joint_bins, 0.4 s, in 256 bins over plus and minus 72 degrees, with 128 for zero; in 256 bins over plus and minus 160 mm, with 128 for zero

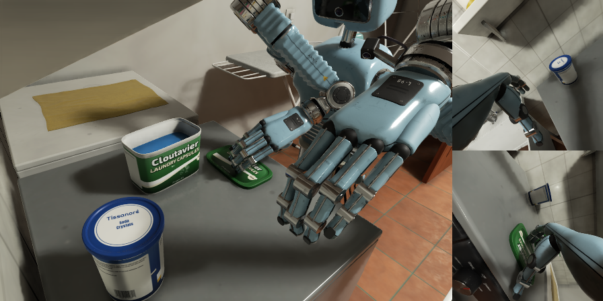R joints 139 22 -99 125 79 -100 111, 441 25 26, 1 -54 -84, 100 4 -1, 108, tips 16 17 124, 24 161 124, 7 161 125, -11 161 120, -28 157 101. L joints 75 79 -15 98 70 -90 29, 629 322 213, 0 0 -100, -100 -1 0, 108, tips 16 -21 127, 24 -156 127, 6 -157 126, -11 -158 122, -28 -157 102. Torso joints 223. Camera 891 444 434, -53 -65 -54, -79 61 4

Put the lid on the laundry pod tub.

129 127 130 125 130 127 126 255 128 128 128 129 127 128 128 128 128 128 128 128 128 128 128 128 128 128 128 128 128 128 255 128 128 128 128 128 128 128 128 128 128 128 128 128 128 128 128
